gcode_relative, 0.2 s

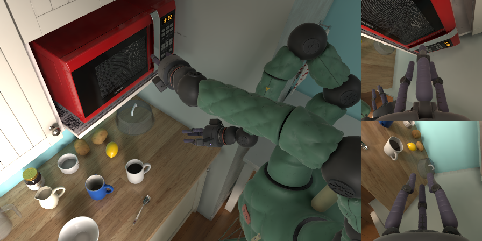R 363 -332 321, 72 -47 -51, 43 -28 86, 28. L 466 -372 658, 22 -91 -36, 3 -37 93, 41. Camera 536 302 1190, -14 -63 -77, -99 14 6

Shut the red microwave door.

T1 G91 G1 X1.4 Y-1.7 Z-0.5
T2 G91 G1 X0.1 Y-0.3 Z-0.9
